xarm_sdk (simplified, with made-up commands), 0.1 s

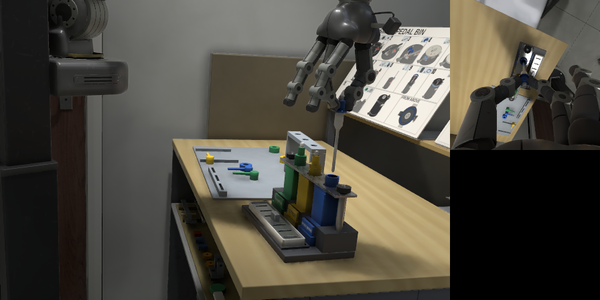R 312 -605 1122, -2 0 -100, -98 17 2, 10, tips 0 -19 175, 30 95 176, 0 14 178, -30 98 176. Base. Camera -450 -1146 1234, 64 73 -24, 76 -65 6
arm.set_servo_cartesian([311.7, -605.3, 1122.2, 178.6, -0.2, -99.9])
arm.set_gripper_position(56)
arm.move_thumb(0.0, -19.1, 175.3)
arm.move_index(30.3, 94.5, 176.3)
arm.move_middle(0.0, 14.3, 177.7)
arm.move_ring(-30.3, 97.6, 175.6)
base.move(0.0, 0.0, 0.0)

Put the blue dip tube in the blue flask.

arm.set_servo_cartesian([311.8, -605.5, 1116.1, 178.6, -0.2, -99.9])
arm.set_gripper_position(0)
arm.move_thumb(0.0, -9.7, 171.3)
arm.move_index(30.3, 94.1, 175.8)
arm.move_middle(0.0, -1.6, 170.8)
arm.move_ring(-30.3, 97.2, 175.8)
